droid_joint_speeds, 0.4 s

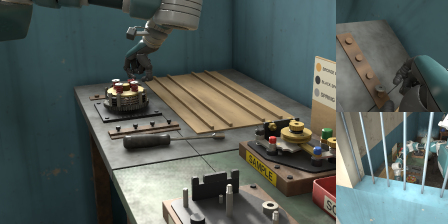R joints 77 37 -97 104 100 -49 -46, 435 26 31, 3 -1 -100, -23 97 -2, 18, tips 17 24 106, 17 70 108, 7 44 74, -10 41 66, -22 39 59. Torso joints 670. Base. Camera -208 -1208 411, 49 81 -33, 85 -52 -3

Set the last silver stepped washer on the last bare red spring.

[0.05, 0.10, -0.17, 0.43, -1.17, 0.28, 1.26, 0.81, 0.000, 0.000, 0.000, 0.000, 0.000, 0.000, 0.000, 0.000, 0.000, 0.000, 0.000, 0.000, 0.000, 0.000, 0.000, 0.000, 0.000, 0.000, 0.000]
